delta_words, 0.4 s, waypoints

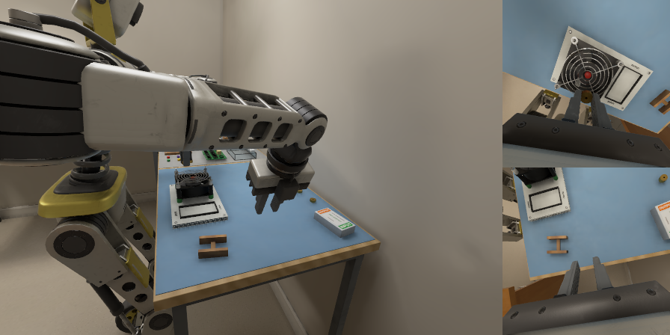R 45 247 419, -15 91 38, 94 1 35, 26. L -209 260 713, 0 100 0, 53 0 -85, 19. Base. Camera 399, 2 36 93, 100 -5 0

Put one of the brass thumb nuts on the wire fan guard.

R right 0 L left 9 down 10 near 49 ccw 3 close 19 B500500500
